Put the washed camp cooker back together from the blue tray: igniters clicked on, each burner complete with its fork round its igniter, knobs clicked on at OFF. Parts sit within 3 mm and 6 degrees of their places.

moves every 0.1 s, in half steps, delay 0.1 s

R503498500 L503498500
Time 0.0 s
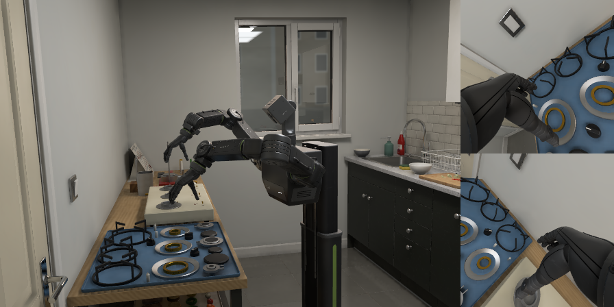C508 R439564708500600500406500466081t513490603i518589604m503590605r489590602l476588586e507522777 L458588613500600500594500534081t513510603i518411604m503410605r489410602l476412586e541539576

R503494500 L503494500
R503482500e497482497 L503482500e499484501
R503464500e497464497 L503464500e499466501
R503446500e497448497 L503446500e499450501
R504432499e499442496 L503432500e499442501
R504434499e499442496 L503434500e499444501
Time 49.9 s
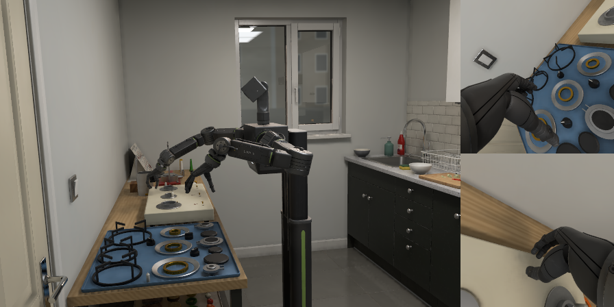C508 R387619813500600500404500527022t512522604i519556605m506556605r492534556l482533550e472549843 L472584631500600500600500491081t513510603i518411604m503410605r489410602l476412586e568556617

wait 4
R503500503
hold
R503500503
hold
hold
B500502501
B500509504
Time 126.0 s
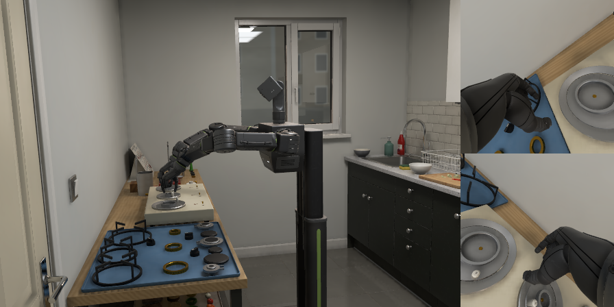C508 R415604768502600494403500476025t513513605i513565605m505536563r492534555l482533550e485542833 L427603720498600507597500524026t513487604i512434605m505463563r492466556l482467550e498539666

Rt500464490i504538487m498556533r497538541l497518534
Rt499468487i504528489m499569519r494568531l494553532
Rt499479488m500552502r497565513l492571507
Rt500489491i502508495m501525494r501541495l494557487
Ri501504496m500510495r503514495l498527482
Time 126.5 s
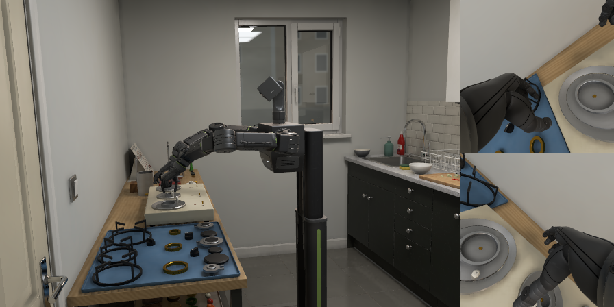C508 R415604768502600494403500476081t512474595i517606593m503600596r486591597l476578588e485542833 L427603720498600507597500524026t513487604i512434605m505463563r492466556l482467550e498539666

Rt501497496r502510494
Rt501506505i500491507m500495505r502497504l502491508 L503488497
Rt500511509i500489509m500489509r501490508l502489510 L504472496500502500500
Ri500488509m500488509l502489510 L512448486500504500500
R506498497t500508505i500488508m500488508r500489507l500496503 L523424469499506499500
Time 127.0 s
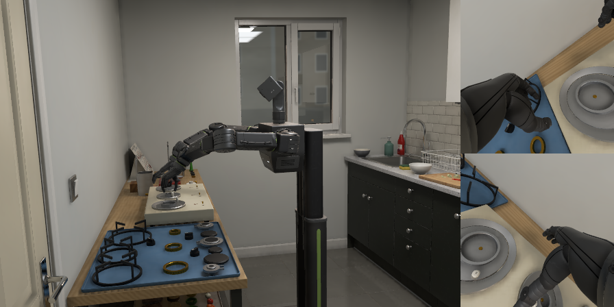C508 R415604768502600494403500476081t513474594i517603596m503604596r490603594l476596580e485542833 L427602720498600507597500524026t513487604i512434605m505463563r492466556l482467550e498539666

R506498494t500505502i500493504m500495503r500494503l500497502 L541412447497508500500
R507498493500498500500t500505502i500494503m500495503r500496502 L557414423497508500500e554452418
R507498493t500506503m500497501r500498501 L571430407497510500500e568458404
R507498493t500502502i500497502m500498501 L579446394497512500500e581470397
R507498493t500502500i500495502m500496501 L584462389499512499500e593484394
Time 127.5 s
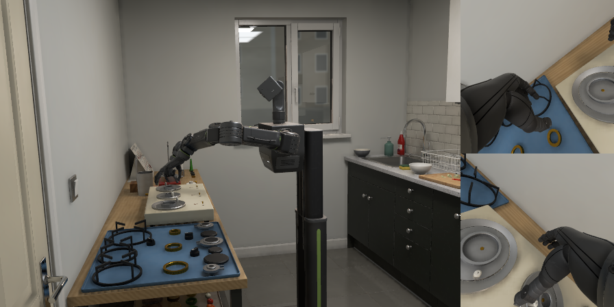C508 R416604767502600494403500475081t512484601i517592603m504593604r490592601l477588586e485542833 L434587709498600505598501519026t513487604i512434605m505463563r492466556l482467550e507530653

R507498493t500499499i501500500m500499500 L586474387499514499500e601498397
R510498490500498500500t500502501i500501500l499502499 L587484386497514497500e608506405
R516498485500496500500t500502501m500501500 L587490386496514498500
R526498472500492500500 L589496384496514498500
R538498458500488503500 L589498384496514498500
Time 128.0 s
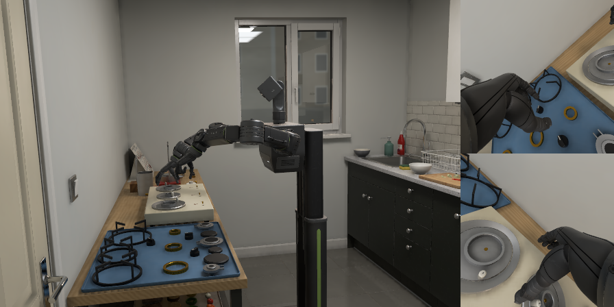C508 R417604765502600494403500474081t512486602i518591604m504591604r490592601l476589585e485542833 L451581686498600504600501510026t513487604i512434605m505463563r492466556l482467550e528529632

R548498449500484503500 L589500384497514497500
R552498442501482501500 L589500384497514497500
R554498440501480501500e489494477 L587500386497512497500
R554498440501480501500 L586500384496512498500
R554498440501478501500 L587498386496512498500
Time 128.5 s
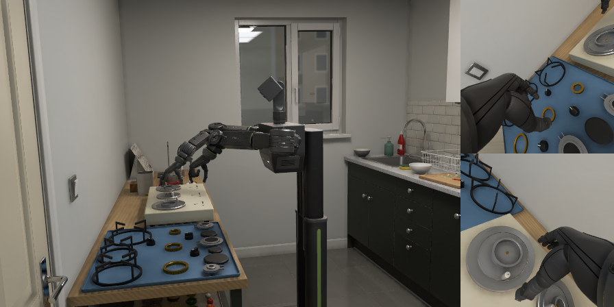C508 R426604755501600494407499464081t513488602i517591604m504591604r490592601l476589585e483542831 L469581663499600502600501500026t513487604i512434605m505463563r492466556l482467550e555538619

R555500442500476500500 L587500386497512500500
R559500435500472500500 L578498400499510499500
R568500424500468503500e487496466 L560500423
R578502411500462503500 L539500448499504499500
R585506401501456501500 L525500468
